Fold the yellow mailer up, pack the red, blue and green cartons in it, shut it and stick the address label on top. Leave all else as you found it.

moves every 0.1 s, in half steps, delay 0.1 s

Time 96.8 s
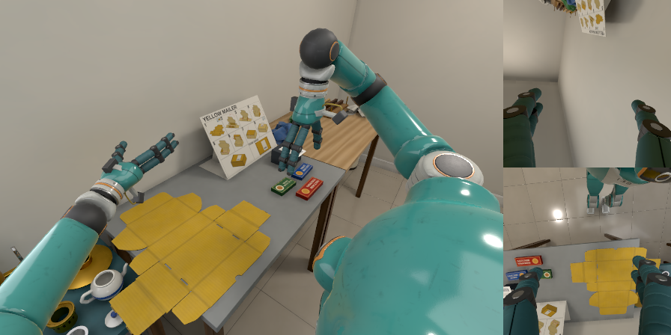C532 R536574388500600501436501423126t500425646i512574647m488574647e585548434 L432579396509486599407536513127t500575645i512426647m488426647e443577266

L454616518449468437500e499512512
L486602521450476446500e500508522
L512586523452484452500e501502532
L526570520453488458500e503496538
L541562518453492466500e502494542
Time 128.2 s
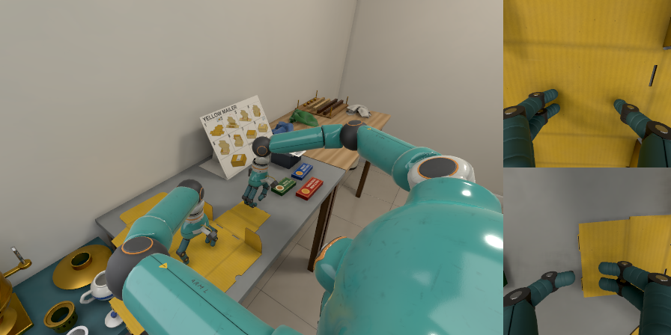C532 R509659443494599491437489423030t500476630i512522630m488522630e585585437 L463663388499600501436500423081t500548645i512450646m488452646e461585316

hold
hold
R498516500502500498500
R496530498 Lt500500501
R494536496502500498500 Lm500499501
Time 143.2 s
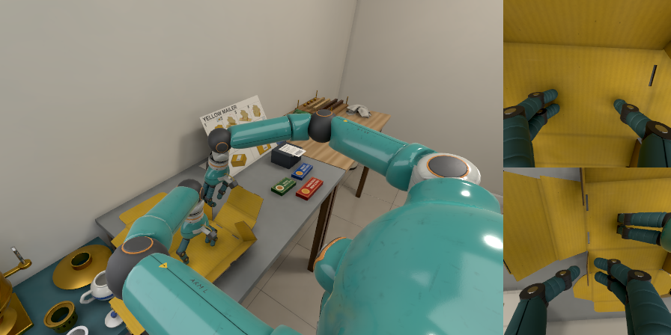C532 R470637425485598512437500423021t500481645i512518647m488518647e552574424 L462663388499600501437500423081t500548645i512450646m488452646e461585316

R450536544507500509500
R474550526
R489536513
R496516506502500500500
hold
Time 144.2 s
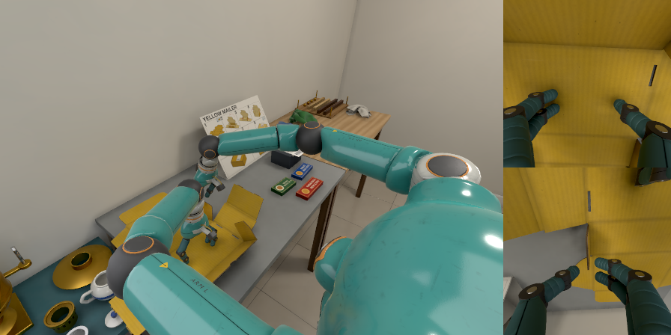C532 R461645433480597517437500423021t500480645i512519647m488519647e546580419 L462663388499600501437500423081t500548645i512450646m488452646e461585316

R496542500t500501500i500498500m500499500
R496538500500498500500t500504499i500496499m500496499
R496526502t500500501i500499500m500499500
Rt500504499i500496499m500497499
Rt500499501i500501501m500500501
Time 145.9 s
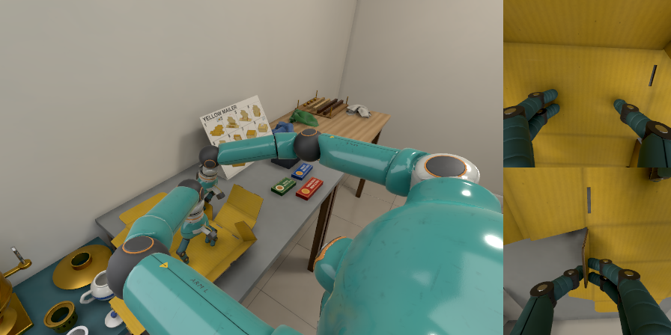C532 R461653433480597517437500422000t500492645i512507647m488507646e546584418 L462663388499600501437500423081t500548645i512450646m488452646e461585316

R522480482503500506500
R532476473505500506500e547470538
R541480463505500506500
R546488458505500508500
R548500458505500508500
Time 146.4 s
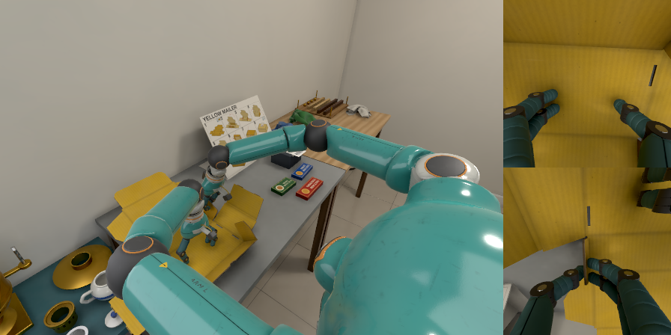C532 R468647427473594522437500422000t500491645i512507647m488507646e557578427 L462663388499600501437500423081t500548645i512450646m488452646e461585316

R548514460505500506500
R545524462505500506500
R539532465503500506500
R530534473504500504500
R517524483
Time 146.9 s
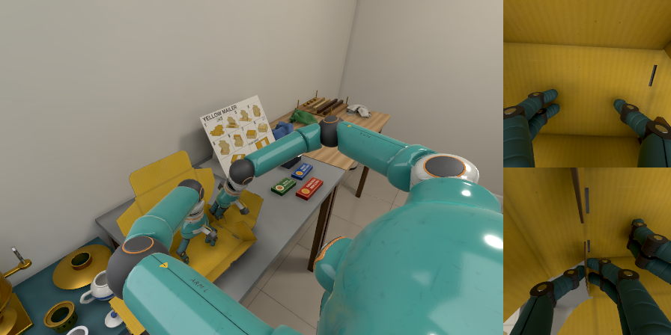C532 R479651417465590528437500422000t500491645i512507647m488507646e565580431 L462663388499600501437500423081t500548645i512450646m488452646e461585316

hold
R502506498
hold
hold
R500510498t500513494i500489495m500492497
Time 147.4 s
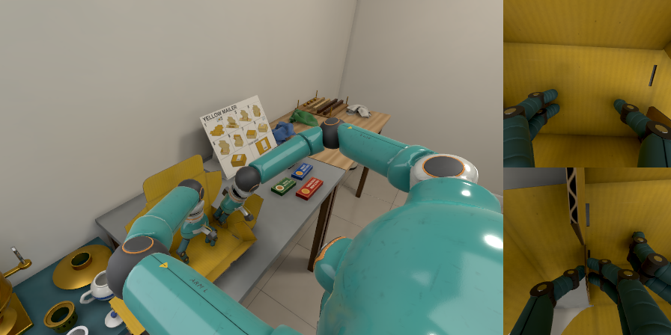C532 R481652416465589529437500423000t500491645i512507647m488507646e566581431 L462663388499600501437500423081t500548645i512450646m488452646e461585316

R500514498t500522487i500481490m500485493 L499526492
Rt500530480i500475485m500478488 L499508492
R500510500i500475485 L501482490
Rm500479489 L503444492t500499500i500505501m500501501
Ri500475485 L502412496t500502500i500501500m500500501
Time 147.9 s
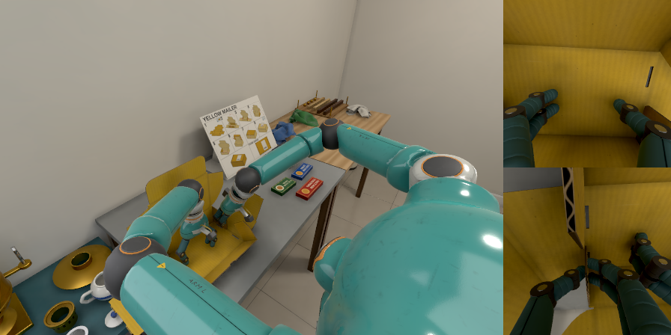C532 R481653416465589528437500422000t500493644i512506647m488506645e566581431 L463660387499600500437499423080t500548646i512452647m488451646e459582314

L501412492500496496500i500499500
L497426486501488490500t500504500i500497500m500498500
L490448479501480484500e480474470
L484470477502474480500t500503500i500497500m500497500
L482486474504472478500
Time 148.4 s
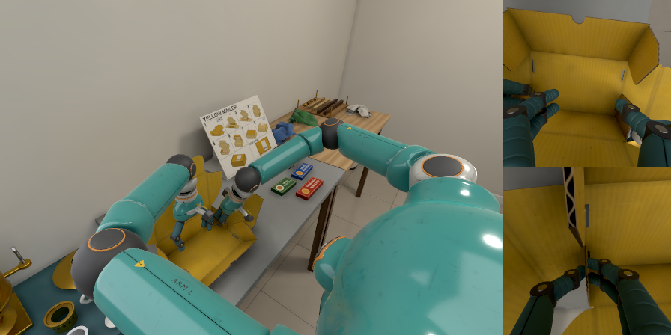C532 R481653416465589528437500422000t500493645i512506647m488506645e566581431 L462640383507600502446505416084t500551646i512450647m488450647e454573307

L482496472504472476500t500503500i500496500m500497500
L482498474504472476500i500497500
L482500474504472478500t500504500i500496500m500497500
L482498474504472478500
L482498474504472476500t500503500i500497500m500497500
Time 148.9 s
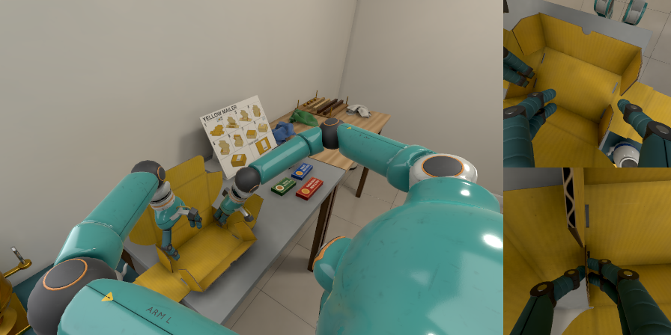C532 R481653416465589528437500422000t500493645i512506647m488506645e566581431 L457638376526596511472518406092t500555646i512446647m488446647e448577295

L482498474504472476500
L482500474504472478500t500503500i500497500m500496500
L482500474504472478500
L484498475506472478500t500504500i500496500m500496500e488508451
L484498473506472478500
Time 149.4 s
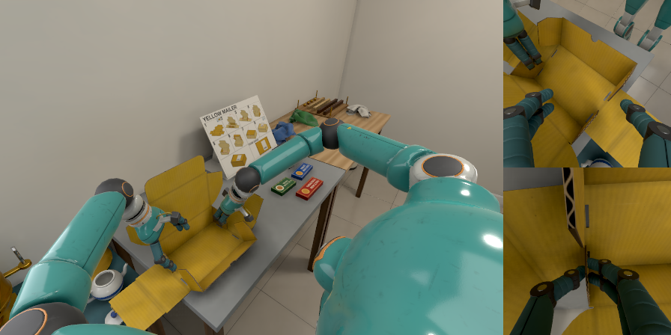C532 R481653416465589528437500422000t500493644i512506647m488506645e566581431 L453636370541588524502525403100t500559646i512442647m488442647e445580281

L482500474504472478500t500503499i500497499m500497499
L482504476504472478500
L484508477504472478500t500503500i500497500m500497500
L486512479504474476500m500498500
Ri500474484m500480490 L488518481506474476500t500502500i500498500m500498500
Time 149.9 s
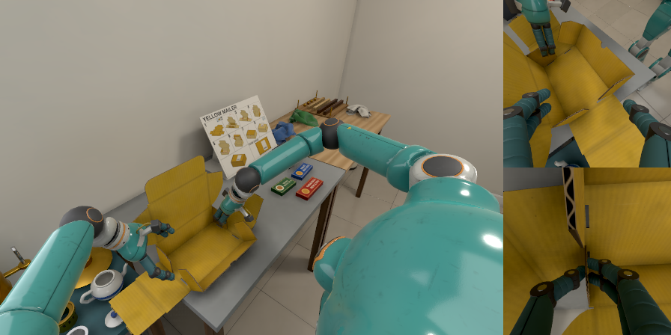C532 R481653416465589528437500422000t500493645i512506647m488506645e566581431 L449637363549578540533526409109t500563645i512438647m488438647e444585269

L488526481506472478500t500502500i500498500m500498500
L487530483504472478500t500503500i500498500m500497500
L489538487504472478500t500502500i500498500m500498500
L489546489504472478500t500502500i500498500m500498500e509530469
L491550489504472478500i500498500
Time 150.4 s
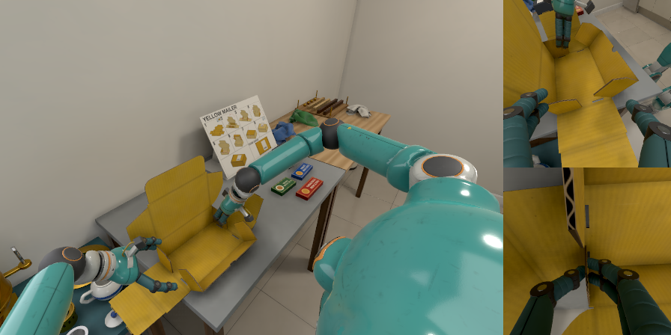C532 R481653416465589528437500422000t500493644i512506647m488506645e566581431 L446644359551565556560520423115t500567646i512435647m488434647e446593258

L491550489506472478500t500502500i500498500m500498500
L493550491506474480500
L495544494504476482500i500499500
L496526496503486488500
L498510498
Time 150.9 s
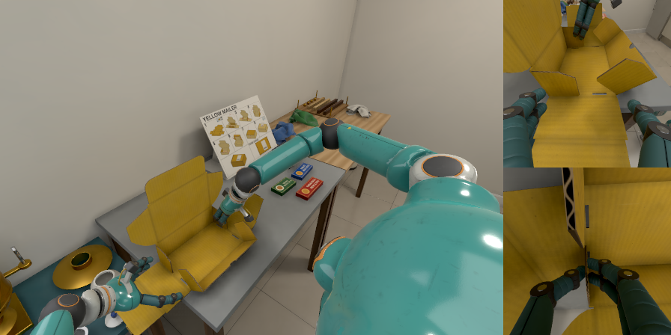C532 R481653416465589528437500422000t500493644i512506647m488506645e566581431 L444656357547553571579510440120t500569645i512432647m488432646e449602253

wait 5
L500500500
hold
L500500500
hold
hold
Lt500502500i500498500m500498500
Rm500481491 Lt500511495i500489496m500489496
Lt500522489i500477490m500477490
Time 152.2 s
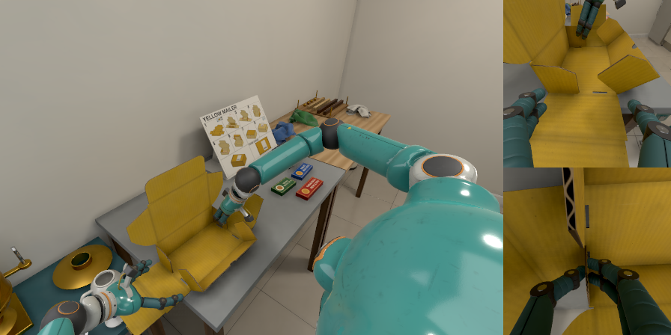C532 R481653416465589528437500422000t500493644i512506647m488506645e566581431 L444656357547552571579510440123t500570645i512430646m488431646e449602252

Lt500527483i500471484m500471484
Lt500522485i500476485m500476485
Lt500513489
Lt500506495
hold
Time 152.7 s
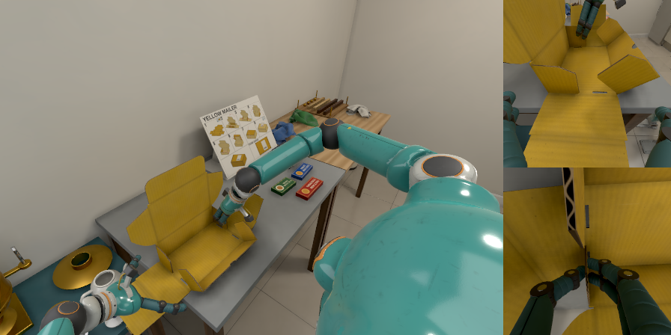C532 R481653416465589528437500422000t500493644i512506647m488506645e566581431 L444656357547552571579510440127t500600627i512399629m488400630e449602252

hold
L511510513500498500500
L524520528500496500500
L535526539504492498500
L536524543508488499500e507524513
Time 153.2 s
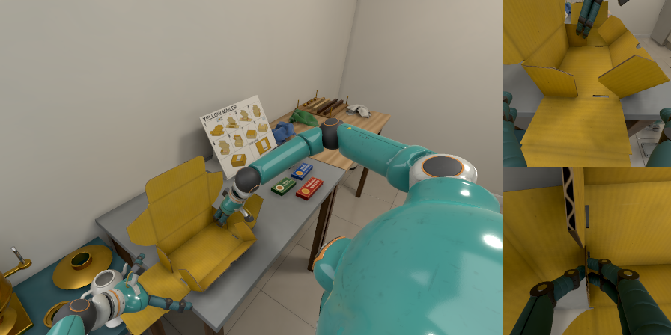C532 R481653416465589528437500423000t500493644i512506647m488506645e566581431 L448660362545551573581510443127t500602626i512399629m488400630e450605254

L521516540508488497500
L505506535508494495500m500498499
L505502531506510497500
L514500527504524498500i500503502m500502502
Ri500473483 L510494519502520498500t500496503m500504503
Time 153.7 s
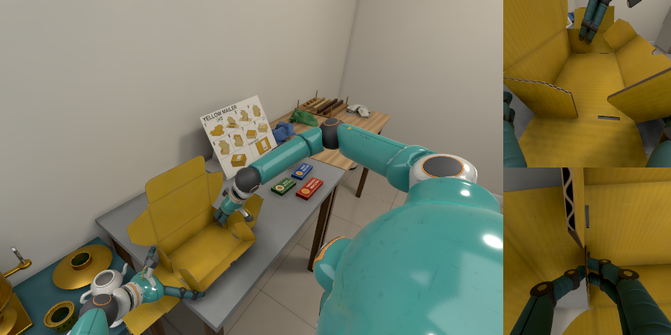C532 R481653416465589528437500423000t500493644i512506647m488506645e566581431 L452662371549545574579512440127t500602625i512399629m488398629e451611263

L503494508500510496500t500491507i500507505m500508506
L502494502501504494500t500494505i500503503m500504503
Rm500483492 L502494502501502494500t500497502
L500494502501502494500i500504503m500501500
L498494502501502494500i500506503
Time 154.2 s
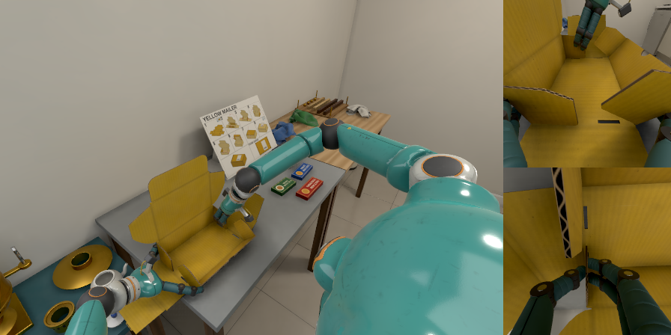C532 R481653416465589529436500423000t500492645i512506647m488506645e566581431 L452660372554542573577509437127t500598629i512401631m488404634e452612266

L498494500499502494500i500505503
L498494500499502494500t500499501i500504503m500501500
L494494499497502492500t500497502i500503502m500502501
L492492499497500490500t500497503i500504503m500503502
L494492499497500490500t500497503i500505503m500503502
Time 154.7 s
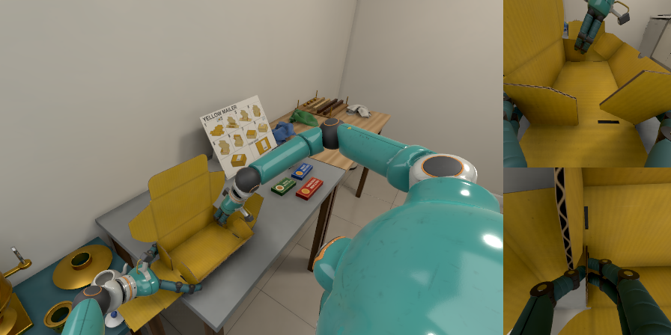C532 R481653417465589529436500423000t500492645i512507647m488505645e566581431 L451658372558539572577503436127t500596630i512405633m488407635e452612268

L494494499497500492500t500497503i500505503m500503502e503506506
L496496500t500495503i500506503m500504502
L498498498496500498500t500494504i500506504m500505503
Ri500471482m500484493 L500498500t500493505i500508504m500508504
L500500500498500498500t500493505i500508504m500509504
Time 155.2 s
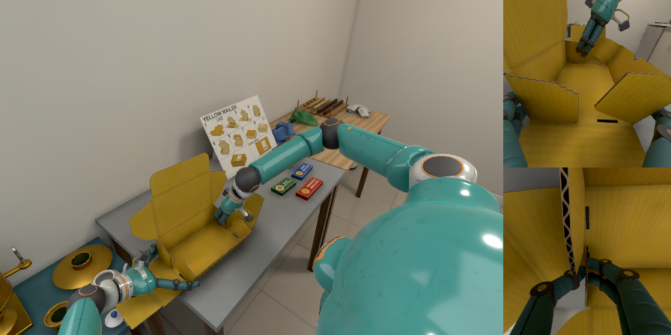C532 R481653417465589529436500423000t500492645i512507647m488505645e566581431 L451657372559538571577499436127t500592634i512409636m488411637e452612268

Lt500493505i500508504m500510505
L500506500t500492505i500507504m500510505
L500516500m500511505
L502518502t500492505i500507504m500512506
L502510502t500491505i500507504m500513506
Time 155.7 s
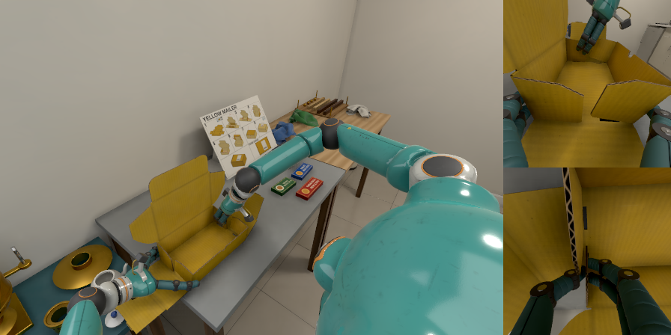C532 R481654416465589529437500423000t500493644i512506647m488506645e566581431 L450660371559538571577498437127t500588637i512415639m488416640e453614269

Lt500490505i500507504m500514506
Lt500489505i500508504m500515506
Lt500489505i500508504m500517507
Lt500489505i500508504m500517507
Lt500489505i500508504m500518507
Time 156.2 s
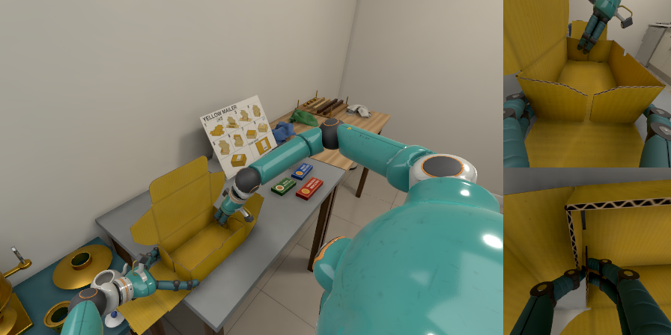C532 R481654416465589529437500423000t500493644i512506647m488506645e566581431 L450660372559538572578498437127t500584639i512420642m488420642e453614269

Rt500527484i500474484m500485494 Lt500488505i500508503m500520507
Rt500513494i500487494m500493498 Lt500487506i500509504m500521507
Rt500499500i500501500m500501500 Lt500486506i500510504m500523507
Rt500498500i500502500m500502500 Lt500485506m500524507
Rt500498500i500503500m500503500 Lt500484507i500511504m500526508
Rt500497500i500503500m500504500 Lt500483507m500527508
Rt500493500i500508500m500507501 Lt500482507i500512505m500529508
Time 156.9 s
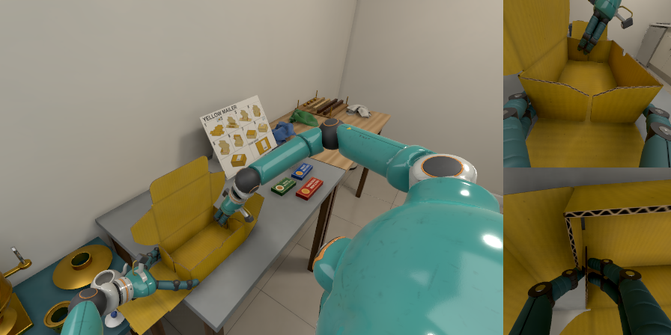C532 R481654416466590528437500423003t500489645i512509647m488508646e565581431 L450660372559538572578499437127t500584639i512422643m488422643e453614269

Rt500493500 Lt500479509i500514506m500532509
Rt500494500i500505500m500505501 Lt500485507i500509504m500524508
Rt500499500m500503500 Lt500488506i500504502m500515506
Rm500503500 Lt500490505i500500501m500510504
R502484500498500498500t500501500e500482502 Lt500492505i500498500m500506503
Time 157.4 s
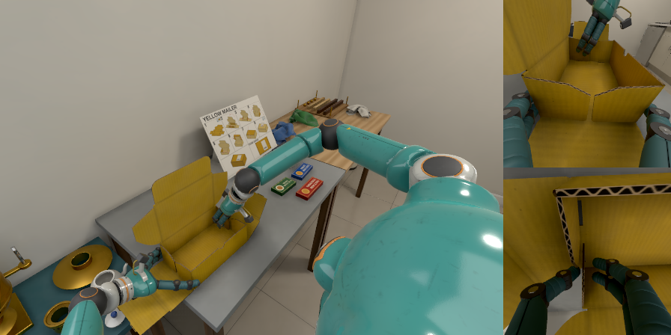C532 R481654416466590528437500422017t500482645i512516647m488515647e565581431 L450659372559538571577499437127t500586639i512423644m488423644e453614269

R504458500493500491500t500499500i500502499m500502500 Lt500493504i500499500m500504502
R510432503485500489500t500498500m500502500 Lt500494503m500503501
R517418508479498486500i500502500 Li500501500m500503501
R527426516472496494500t500498500i500502500m500502500 Lt500495503m500503501
R536444527468498503500t500498500i500502500m500502500 Lm500502501
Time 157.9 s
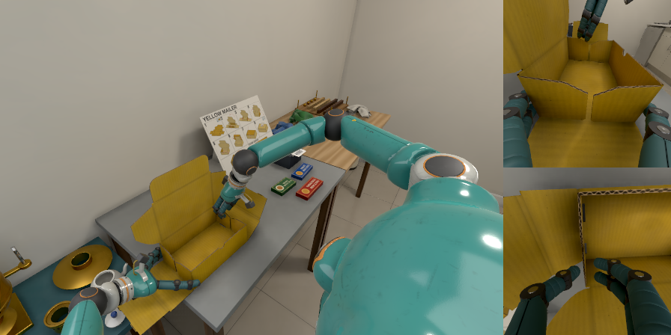C532 R484639416473595516438496422020t500481645i512518646m488518647e571571434 L451660372559538571577498436127t500586639i512418642m488420643e453614270

R545458532465498507500t500498500i500503500m500502500
R545462532465496509500t500498500i500502500m500502500
R545468534465496511500t500498500i500502500m500502500
R545478536465498513500t500498500m500502500 Lt500495503i500503502
R547486538465496513500i500502500
